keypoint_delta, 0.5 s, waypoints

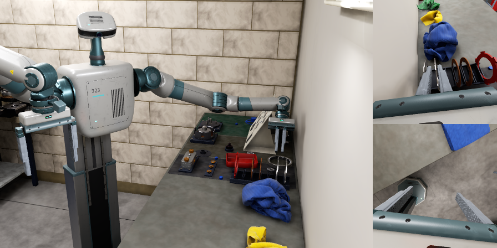R -393 465 933, 0 100 0, -75 0 -66, 128. L 459 703 1572, -18 70 -69, -97 0 25, 17. Base. Camera 880, 0 34 94, 100 -1 0

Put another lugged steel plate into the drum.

R500500499500500501500501501 L493524477499501500499501500
